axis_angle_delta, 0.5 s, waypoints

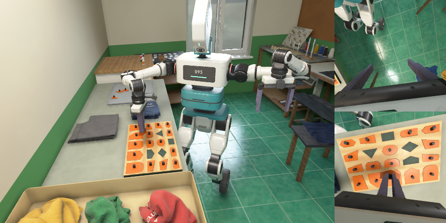R 533 -203 887, -1 0 -100, 98 22 -1, 13. L 320 430 1016, 0 0 -100, -35 94 0, 128. Base. Camera 1416 368 1529, -80 -38 -46, -40 91 -4

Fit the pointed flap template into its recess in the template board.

right position: 7.2 7.2 -4.3; rotation: 0.00 -0.05 1.00 14.9; gripper: 0.7
left position: 0.0 0.0 0.0; rotation: -0.92 0.39 -0.02 0.1
base: 0.0 0.0 0.0
